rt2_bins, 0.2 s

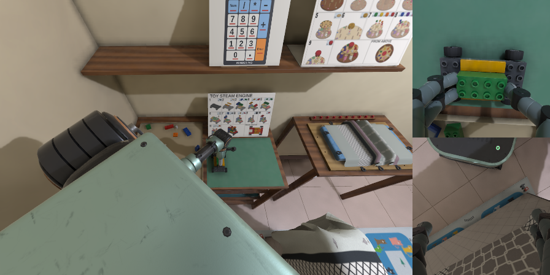R 103 -331 697, 0 0 -100, 97 26 0, 126, tips 0 -75 146, 12 74 147, -12 74 147. L 449 274 864, 2 1 -100, -71 -71 -2, 57, tips 0 37 145, 12 -37 146, -12 -37 147. Base. Head 44 56. Camera 103 49 1695, 40 39 -83, 69 -72 0

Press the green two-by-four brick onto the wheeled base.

0 128 128 128 128 128 128 0 128 128 128 128 128 128 128 128 128 128 128 127 128 128 130 169 128 128 128 128 128 128 128 128 128 128 128 128 128 128
